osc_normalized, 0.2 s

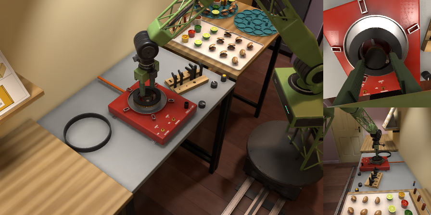R 854 147 942, 0 0 -100, -65 -76 0, 53. Base. Camera 847 1260 1998, -3 -69 -72, -100 5 0

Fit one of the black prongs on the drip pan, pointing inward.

[-0.090, -0.092, 0.078, 0.000, 0.000, -0.093, 0.67, 0.000, 0.000, 0.000]
